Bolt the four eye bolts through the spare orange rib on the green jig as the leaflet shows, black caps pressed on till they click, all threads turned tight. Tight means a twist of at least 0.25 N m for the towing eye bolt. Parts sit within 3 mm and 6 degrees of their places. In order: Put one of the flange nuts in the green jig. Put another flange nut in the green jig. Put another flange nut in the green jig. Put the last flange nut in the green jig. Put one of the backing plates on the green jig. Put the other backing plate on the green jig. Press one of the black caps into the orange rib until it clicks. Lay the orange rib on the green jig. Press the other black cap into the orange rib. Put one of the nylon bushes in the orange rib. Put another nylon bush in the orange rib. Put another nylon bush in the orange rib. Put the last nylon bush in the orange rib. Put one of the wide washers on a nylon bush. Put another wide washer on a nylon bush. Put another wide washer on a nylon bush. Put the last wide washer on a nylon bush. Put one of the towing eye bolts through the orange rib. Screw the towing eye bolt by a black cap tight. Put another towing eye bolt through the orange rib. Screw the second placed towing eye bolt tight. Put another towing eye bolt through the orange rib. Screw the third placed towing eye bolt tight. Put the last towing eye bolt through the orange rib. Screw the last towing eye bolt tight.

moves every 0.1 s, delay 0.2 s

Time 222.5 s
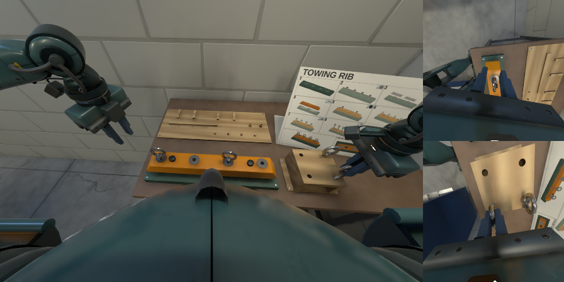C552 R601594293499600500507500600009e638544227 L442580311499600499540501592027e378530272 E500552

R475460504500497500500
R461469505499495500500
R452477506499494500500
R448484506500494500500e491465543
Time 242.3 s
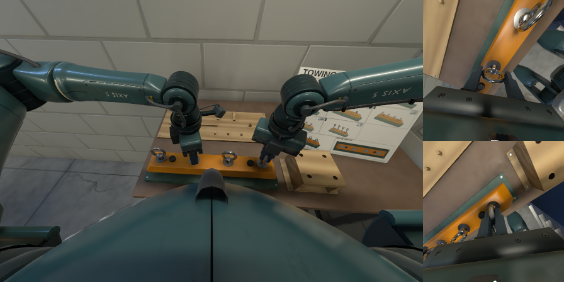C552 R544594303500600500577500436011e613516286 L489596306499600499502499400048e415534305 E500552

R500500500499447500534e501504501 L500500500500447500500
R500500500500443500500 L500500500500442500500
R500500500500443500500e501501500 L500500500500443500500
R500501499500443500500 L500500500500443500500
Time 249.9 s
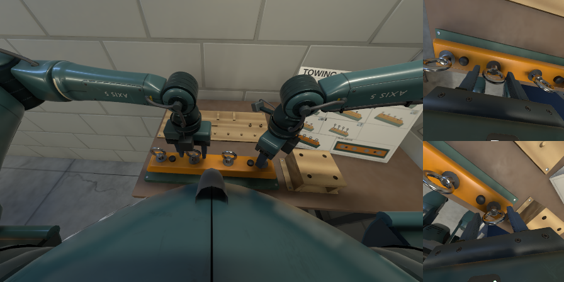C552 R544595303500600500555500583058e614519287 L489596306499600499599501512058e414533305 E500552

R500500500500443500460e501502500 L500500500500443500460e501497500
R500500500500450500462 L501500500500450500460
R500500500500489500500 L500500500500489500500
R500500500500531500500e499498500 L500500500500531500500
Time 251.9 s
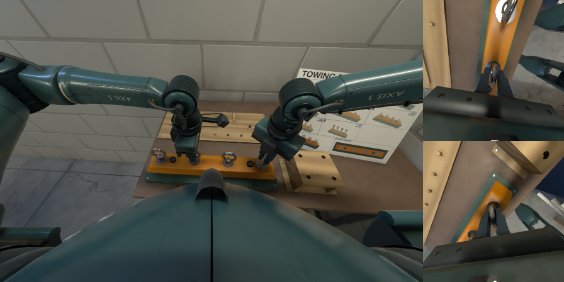C552 R544596303500600500573500431018e613517287 L489598306499600499495499400022e415535305 E500552

R500500500500442500500 L500499500500442500500
R500499500500442501500 L500499500500443500500
R500501500500442500500e501503500 L499501499500443500500
R500500501500442500500 L500500500500442501500
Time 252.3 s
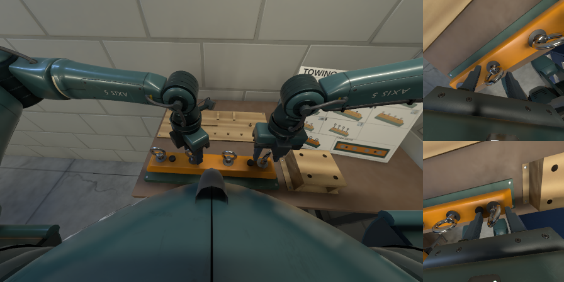C552 R544595303500600500599500515058e614518287 L489596306499600499575500434058e414533305 E500552

R499500500500443500500 L500500500500443501500
R500500500500443500460e501502500 L500500500500443500460
R501500500500443500460 L500500500500443500460
R500500500500443500460 L500500500500443500460
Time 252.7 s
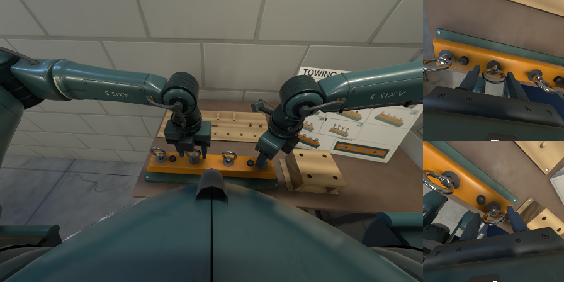C552 R544595303500600500563500577058e614519287 L489596306499600499600501502058e415533305 E500552

R500500500500442500460e501502500 L500500500500442500460
R500500500500447500463 L500500500500447500460
R500500500500466500500 L500500500500465500500
R500500500500487500500
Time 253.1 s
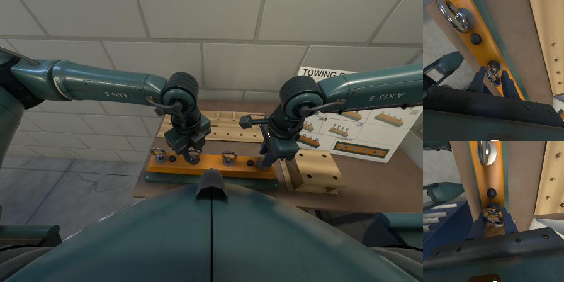C552 R544595303500600500475500597024e614520287 L489596306499600499558501582026e414533305 E500552

hold
hold
R500500500500524500500e499497500 L500501500500523500500
R500500500500547500500 L500501500500546500500
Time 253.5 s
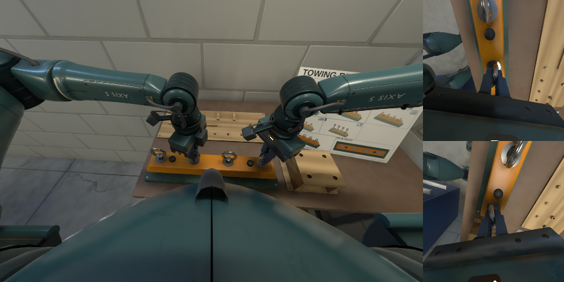C552 R544595303500600500456500590009e615521287 L489596306499600499540501592009e414533305 E500552

R500500500500557500500 L500501500500557500500
R500500500500557500500e499497500 L500501500500557500500
R500500500500557500500 L500501500500557500500
R500500500500557500500e498497500 L499501500500558500500
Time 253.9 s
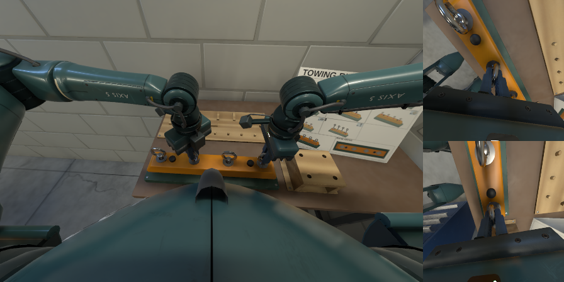C552 R544595303500600500518500598009e614520287 L489597306499600499587501550009e415534305 E500552

R500500500500558500500 L500501500500558500500
R500500500500557500500e499496500 L500501500500557500500e500498499
R500500500500558500500 L500501500500558500500
R499500500500558500500e498495500 L499501500500558500500
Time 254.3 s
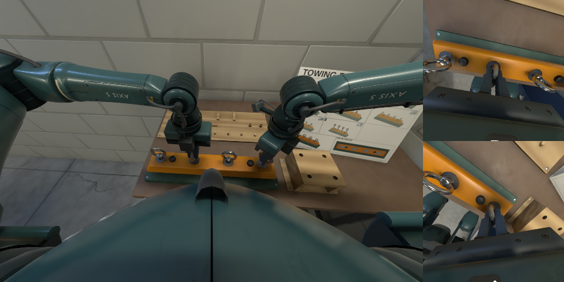C552 R544595303500600500585500553009e614518287 L489596306499600499595501470009e415534305 E500552

R499500500500558500500 L499501500500558500500
R500500500500557500500 L500501500500557500500
R500500500500558500500e499496500 L500501500500558500500
R500500500500550500540 L500501500499550500540
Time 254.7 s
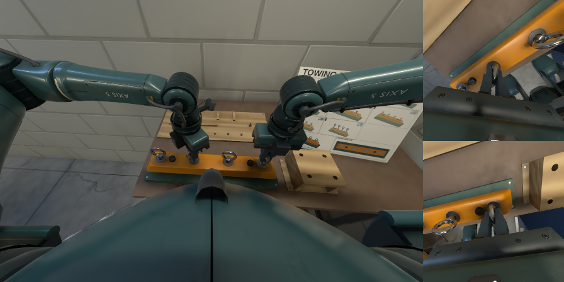C552 R544595303500600500598500482009e613517287 L489596306499600499551500414009e414533305 E500552

R499500500500511500540 L499501500499511500540
R499500500500469500540 L500500500500469500540
R500500500500447500539e501502500 L500499500501447500537e500497500
R501500500500442500500 L500500500500442500500
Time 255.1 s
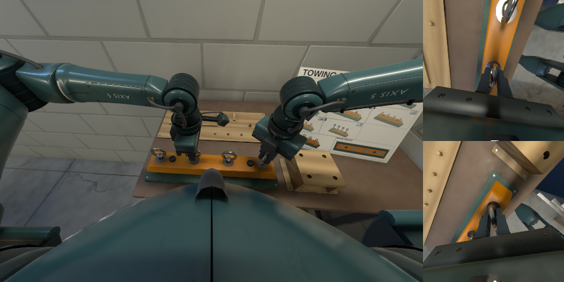C552 R544595303500600500578500437023e613517287 L489597306499600499503499400025e415535305 E500552

R500500500500442500500 L500500500500442500500
R500500500500443500500e500502500 L500500500500443500500
R500500500500443500500 L500500500500443500500
R500500500500443500500 L500500500500443500500e501497500
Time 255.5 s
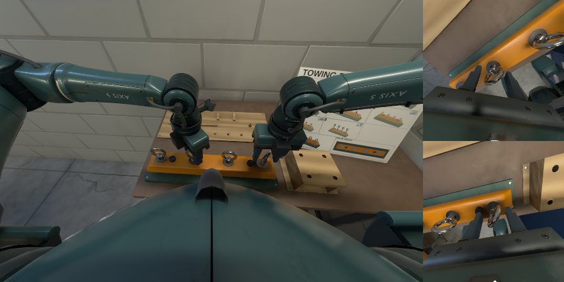C552 R544595303500600500599500515058e614518287 L489597306499600499576500435057e414534305 E500552

R500500500500442500500 L500500500500442500500
R500500500500443500460 L500500500500443500460
R500501500500442500460e500502500 L500500500500442500460
R500500500500442500460 L500500500500442501460
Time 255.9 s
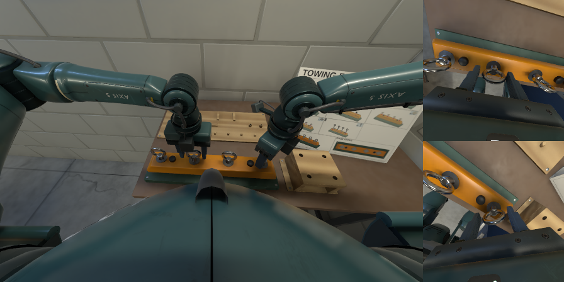C552 R544595303500600500555500583057e614520287 L489597306499600499599501512057e414534305 E500552

R500500500500442500460 L500500500500442501460e500495500
R501500500500451500465e500503500 L500500500500450500462
R501500501500489500500 L500500500500488500500
R500500501500531500500 L500500500500530500500
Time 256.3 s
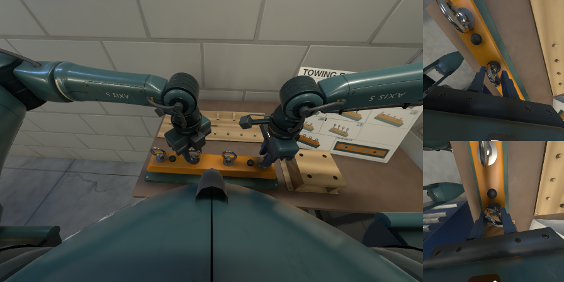C552 R544594303500600500475500597022e615520287 L489596306499600499558501582024e415531305 E500552

R500501500500553500500e499497500 L500500499500552500500
R500501500500559500500 L500500500500556500500
R500501500500558500500e499496500 L500500500499556500500
R500501500500558500500 L500500500499556500500
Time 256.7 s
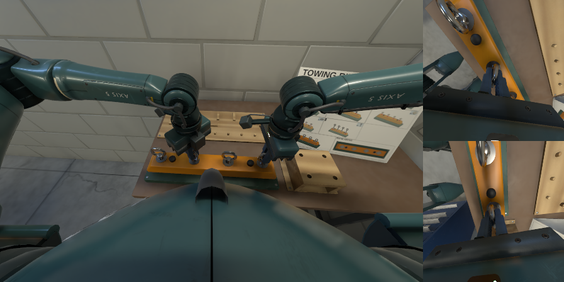C552 R544595303500600500517500599009e614519287 L489597306499600499585501552009e415533305 E500552

R499501500500557500500 L500500499500555500500
R499501500500558500500e500497500 L500500499500556500500
R500500500500557500500 L500500499499555500500
R500500500500558500500e500495499 L500500499499556500500
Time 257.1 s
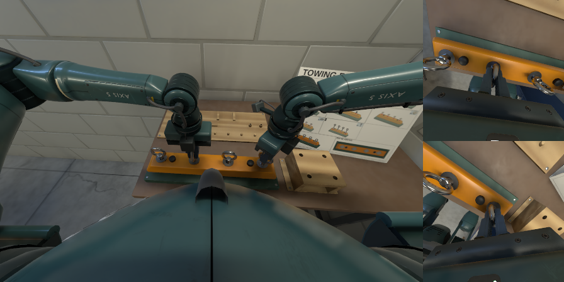C552 R544595303500600500585500553009e614518287 L489597306499600500597501474009e415533305 E500552

R500500500500558500500 L499500500499556500500
R499500500500558500500 L499500500500554500500
R499500500500558500500e499496500 L499500500500545500500
R499500500500554500500 L499500500500535500500
